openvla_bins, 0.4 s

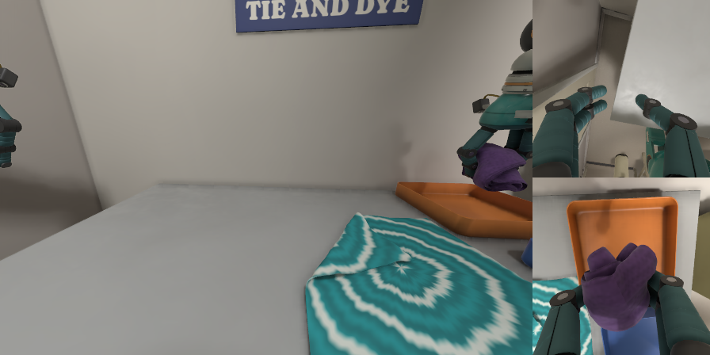R 459 -17 372, 10 88 47, 99 -4 -12, 19, tips 0 -23 145, 12 14 146, -12 12 146. L -414 -30 253, -1 96 28, 100 -2 8, 40, tips 0 29 146, 12 -28 146, -12 -28 147. Base. Head 6 17. Camera 206, 0 -96 -29

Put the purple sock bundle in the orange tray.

137 129 129 128 128 128 8 128 128 128 128 128 128 128 128 128 128 128 128 128 128 128 80 128 128 128 128 128 128 128 128 128 128 128 128 128 128
